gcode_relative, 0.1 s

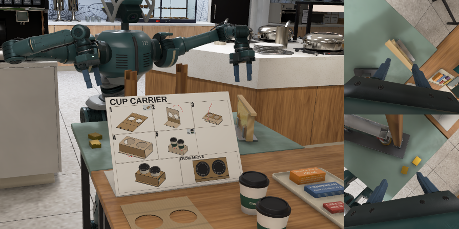R 343 -282 222, 26 14 -95, 69 -72 8, 78. L 497 360 224, 27 -7 -96, 95 18 26, 58. Base. Camera 1907 -880 572, -82 51 -27, 52 85 3

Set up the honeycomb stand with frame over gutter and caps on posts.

T1 G91 G1 X5.5 Y-26.0 Z0.2 A1.3 B-0.7 C-4.6 S78.4
T2 G91 G1 X9.2 Y-6.1 Z0.0 A-3.0 B0.6 C5.8 S57.7
